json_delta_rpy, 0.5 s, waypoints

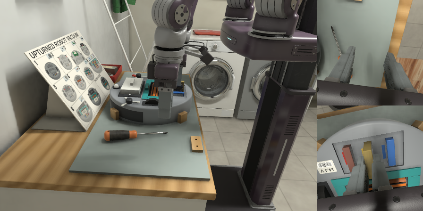R 335 103 118, 0 0 -100, 1 100 0, 13. L 381 432 172, 1 0 -100, 10 99 0, 52. Base. Camera 389 937 436, 2 -89 -46, -100 -4 3

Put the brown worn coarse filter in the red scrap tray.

{"right": {"position": {"x": 57.3, "y": -69.4, "z": 55.8}, "rotation": {"roll": 1.3, "pitch": -2.5, "yaw": -0.5}, "grip": 0.00}, "left": {"position": {"x": 0.0, "y": -0.4, "z": 0.2}, "rotation": {"roll": 0.1, "pitch": -0.1, "yaw": 0.0}}, "base": {"forward": 0.0, "left": -0.1, "turn_left": 0.0}}
